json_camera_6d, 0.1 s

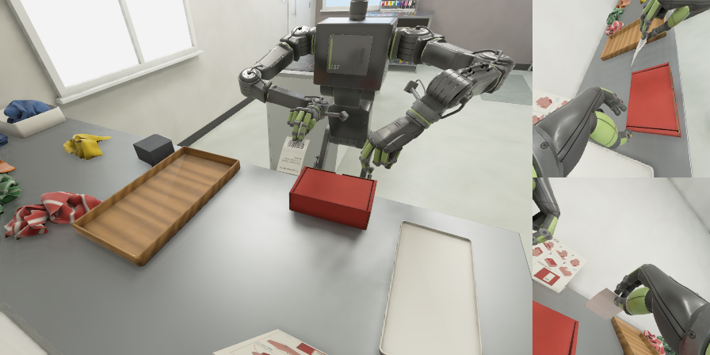R 99 -119 804, -39 87 -30, -27 -41 -87, 0, tips 15 42 124, 23 53 125, 5 52 125, -10 43 56, -22 42 51. L 293 -32 687, 5 79 61, 99 -10 5, 36, tips 15 -21 124, 24 -73 126, 6 -72 126, -10 -40 66, -21 -39 60. Base. Camera 1450, -6 -80 -60
{"right": {"position": [0.099, -0.119, 0.804], "rotation": [0.882, 0.257, -0.395, -0.269, -0.413, -0.870], "gripper": 0.000, "thumb": [0.015, 0.042, 0.124], "index": [0.023, 0.053, 0.125], "middle": [0.005, 0.052, 0.125], "ring": [-0.010, 0.043, 0.056], "little": [-0.022, 0.042, 0.051]}, "left": {"position": [0.293, -0.032, 0.687], "rotation": [-0.103, -0.605, 0.790, 0.993, -0.104, 0.050], "gripper": 0.036, "thumb": [0.015, -0.021, 0.124], "index": [0.024, -0.073, 0.126], "middle": [0.006, -0.072, 0.126], "ring": [-0.010, -0.040, 0.066], "little": [-0.021, -0.039, 0.060]}, "base": [0.000, 0.000, 0.000]}

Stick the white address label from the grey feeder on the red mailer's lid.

{"right": {"position": [0.135, -0.103, 0.781], "rotation": [0.890, 0.241, -0.388, -0.268, -0.413, -0.871], "gripper": 0.000, "thumb": [0.015, 0.057, 0.118], "index": [0.021, 0.047, 0.122], "middle": [0.005, 0.044, 0.121], "ring": [-0.011, 0.042, 0.056], "little": [-0.022, 0.042, 0.051]}, "left": {"position": [0.284, -0.016, 0.664], "rotation": [-0.090, -0.596, 0.798, 0.994, -0.098, 0.039], "gripper": 0.037, "thumb": [0.015, -0.021, 0.124], "index": [0.024, -0.073, 0.126], "middle": [0.006, -0.072, 0.125], "ring": [-0.010, -0.040, 0.066], "little": [-0.021, -0.039, 0.060]}, "base": [0.000, 0.000, 0.000]}
